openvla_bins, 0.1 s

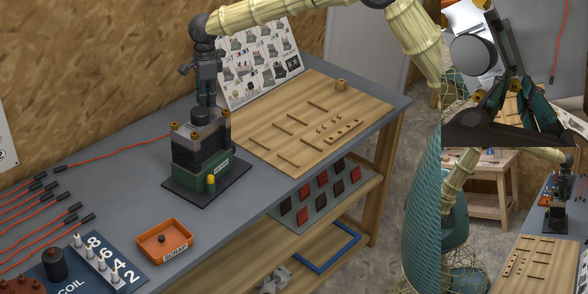R -43 -143 1736, 1 79 62, -26 -59 76, 22. Camera 1197, -1 -79 -62

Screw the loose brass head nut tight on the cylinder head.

128 128 128 128 130 129 77
